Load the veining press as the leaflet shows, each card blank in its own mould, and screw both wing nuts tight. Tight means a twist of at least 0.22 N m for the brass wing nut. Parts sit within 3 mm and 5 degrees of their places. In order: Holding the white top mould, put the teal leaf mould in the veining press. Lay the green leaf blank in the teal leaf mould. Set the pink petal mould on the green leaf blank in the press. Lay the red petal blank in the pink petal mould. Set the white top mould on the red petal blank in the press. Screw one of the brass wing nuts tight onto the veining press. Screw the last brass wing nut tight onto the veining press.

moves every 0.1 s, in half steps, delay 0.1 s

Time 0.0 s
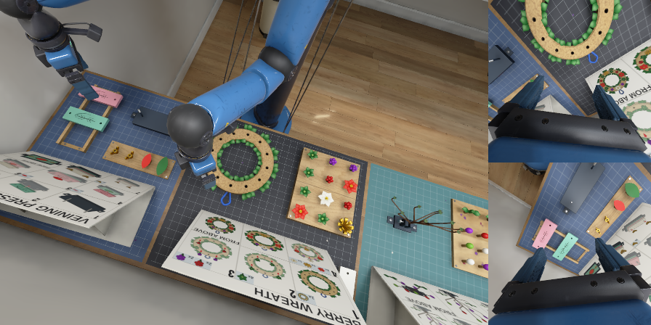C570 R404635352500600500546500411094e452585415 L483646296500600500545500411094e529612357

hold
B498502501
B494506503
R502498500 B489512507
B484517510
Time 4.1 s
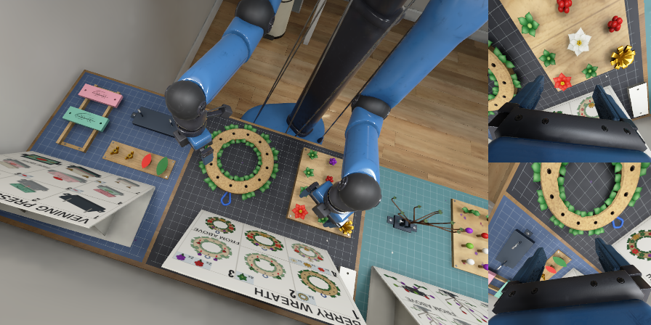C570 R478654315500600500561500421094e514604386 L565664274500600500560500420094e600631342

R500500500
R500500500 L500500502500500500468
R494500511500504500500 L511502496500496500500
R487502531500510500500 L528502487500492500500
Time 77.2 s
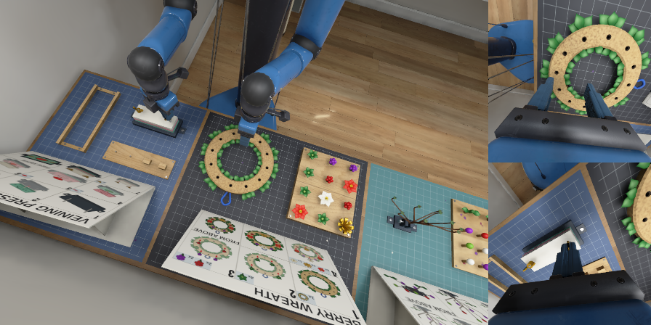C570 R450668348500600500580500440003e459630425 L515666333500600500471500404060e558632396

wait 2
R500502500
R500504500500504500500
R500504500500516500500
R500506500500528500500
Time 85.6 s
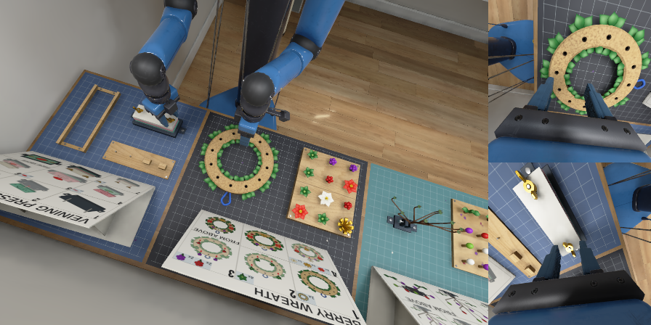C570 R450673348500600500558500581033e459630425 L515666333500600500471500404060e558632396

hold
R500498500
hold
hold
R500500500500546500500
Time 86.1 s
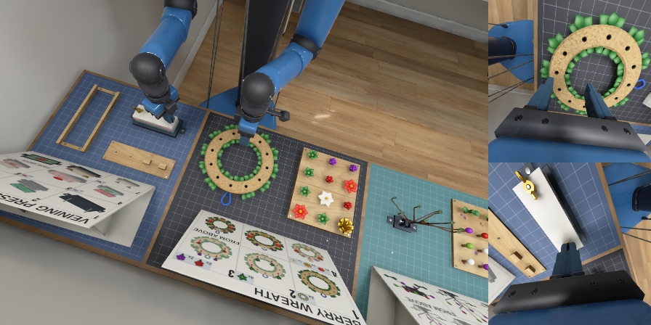C570 R450673348500600500558500581003e459630425 L515666333500600500471500404060e558632396

R500500500500590500505
R500500500500606500500
R500500500500608500500
R500500500502608500500
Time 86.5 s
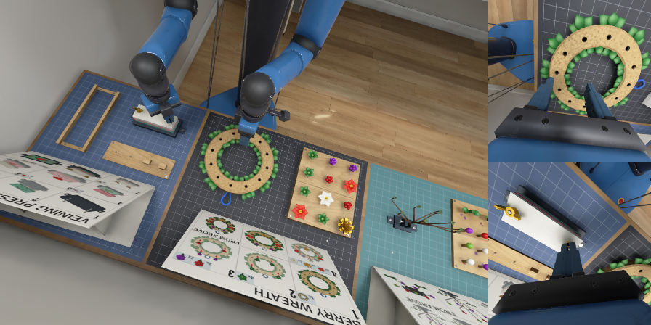C570 R450673348500600500592500540003e459630425 L515666333500600500471500404060e558632396

R500500500502608500500
R500500500502608500500
R500500500500608500500
R500500500500608500500
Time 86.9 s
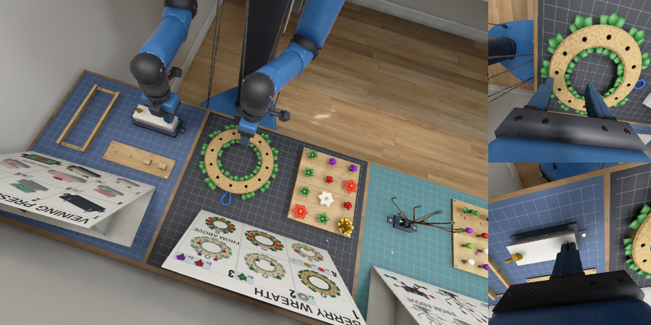C570 R450673348500600500592500460003e459630425 L515666333500600500471500404060e558632396

R500500500500604500500
R500500500500592500500
R500500500500580500500
R500500500500576500500
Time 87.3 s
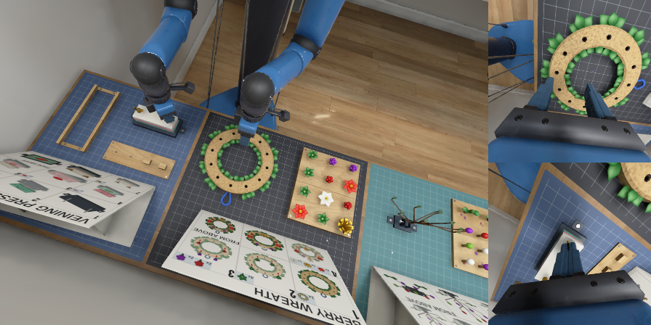C570 R450673348500600500539500408003e460630425 L515666333500600500471500404060e558632396

R500500500500576500500
R500500500500574498500
R500500500500570500500
R500500500500544500505
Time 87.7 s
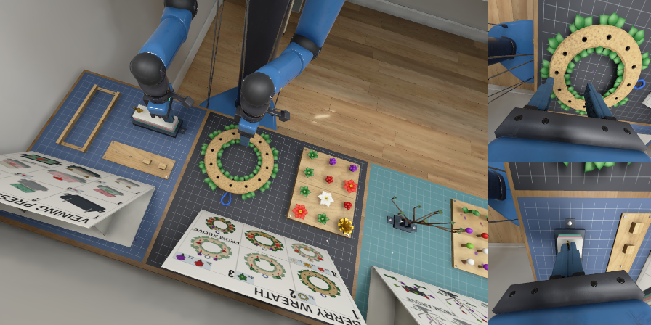C570 R450673348500600500484500401004e459630425 L515666333500600500471500404060e558632396

R500498500500518500505
hold
hold
hold
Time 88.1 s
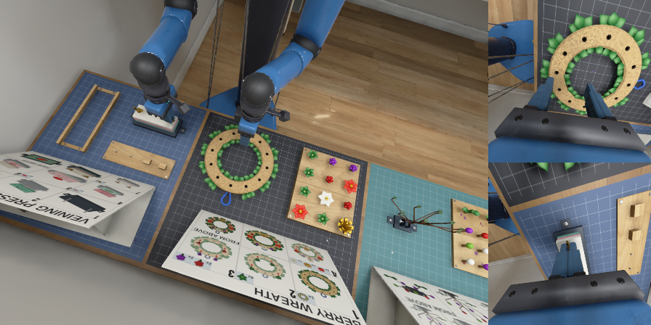C570 R450673348500600500465500406005e459630425 L515666333500600500471500404060e558632396

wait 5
R500496500500502500525
hold
hold
hold
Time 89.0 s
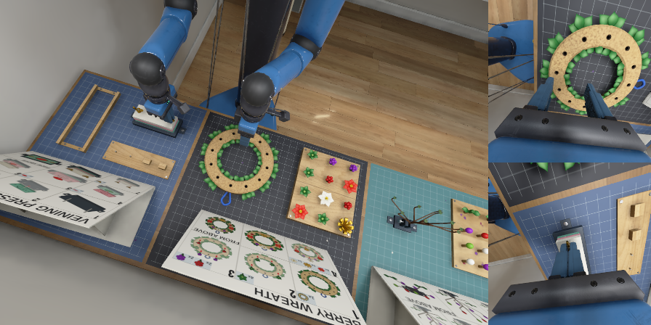C570 R450672348500600500465500406013e459630425 L515666333500600500471500404060e558632396

hold
hold
hold
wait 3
R500502500
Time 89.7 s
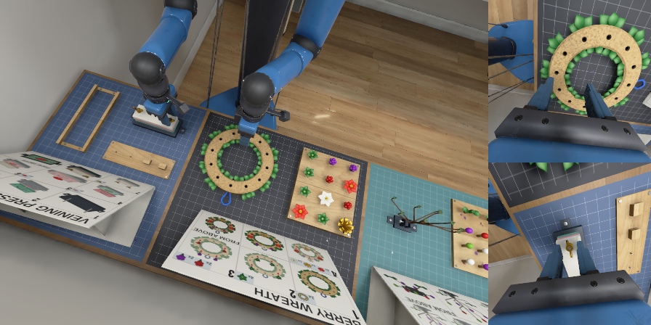C570 R450672348500600500464500407030e459630425 L515666333500600500471500404060e558632396

hold
hold
hold
R500478502
R494458503
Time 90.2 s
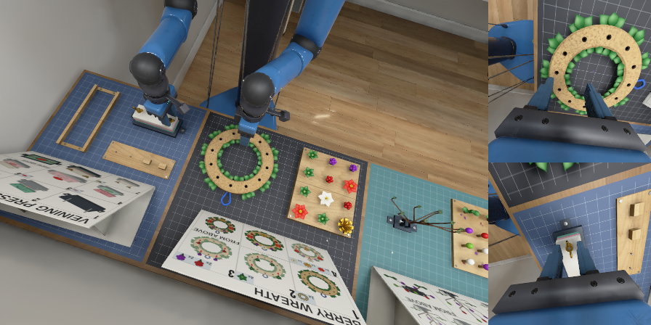C570 R450673348500600500464500407030e459630425 L515666333500600500471500404060e558632396

R469460509
R438474519
R411488527
R396496532
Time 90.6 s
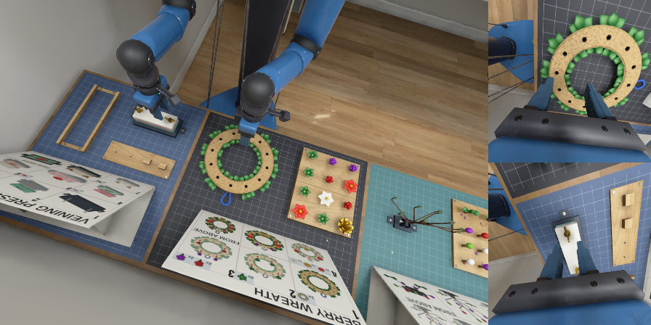C570 R443665350500600500464500407030e458630425 L515666333500600500471500404060e558632396

R390500535
R390500535
R398496532
R407492528
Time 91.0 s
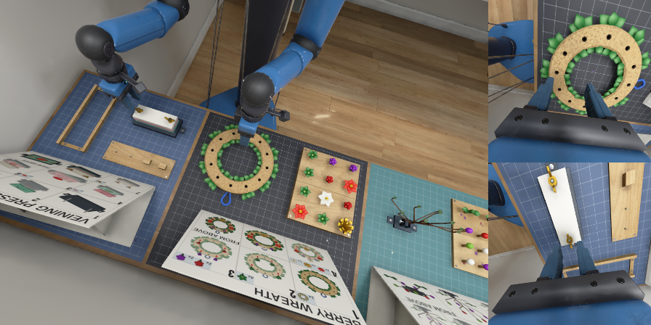C570 R420665357501600500464500407030e452630426 L515666333500600500471500404060e558632396

R429494522
R452498514
R477500508
hold
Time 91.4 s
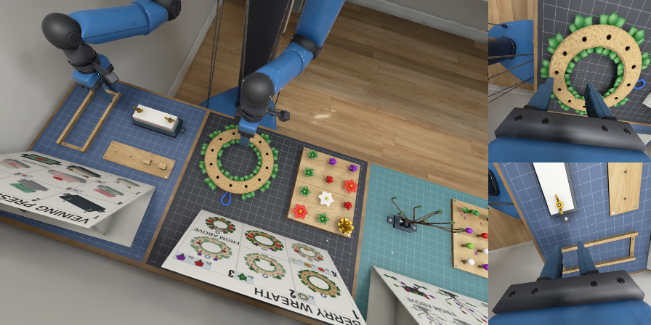C570 R404664362501600500464500407030e447629425 L515666333500600500471500404060e558632396

hold
hold
R500500500
hold
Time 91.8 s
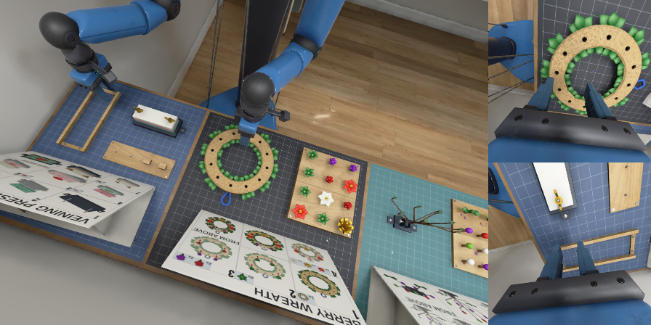C570 R403664362500600500464500407030e447629425 L515666333500600500471500404060e558632396

hold
hold
hold
hold
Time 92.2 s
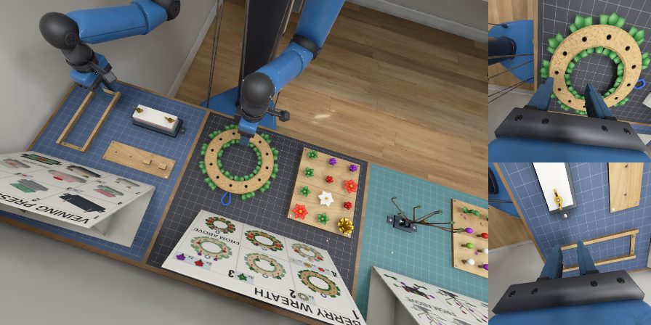C570 R403664362500600500464500407030e447629425 L515666333500600500471500404060e558632396

hold
hold
hold
hold
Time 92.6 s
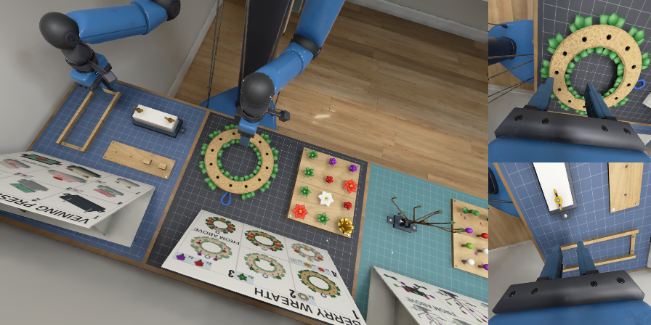C570 R403664362500600500464500407030e447629425 L515666333500600500471500404060e558632396

done
